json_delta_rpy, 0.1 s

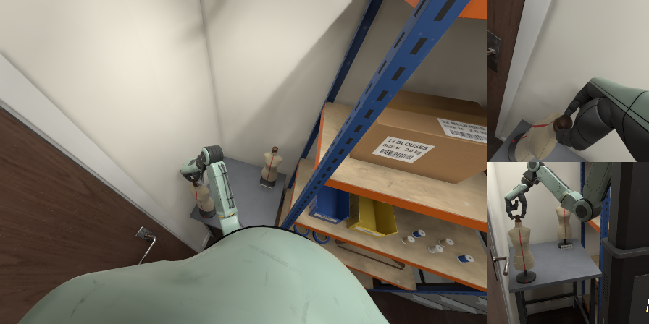R 405 400 384, 0 0 -100, -1 100 0, 17, tips 20 31 149, 20 82 151, 8 53 84, -13 51 75. Base. Head 21 52. Camera 100 27 1085, 57 22 -79, 36 -93 0

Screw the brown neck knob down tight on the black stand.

{"arm": {"grip": 0.16, "thumb": {"thumb_x": -6.9, "thumb_y": 2.1, "thumb_z": 0.4}, "index": {"index_x": 6.0, "index_y": -2.0, "index_z": 0.4}}}
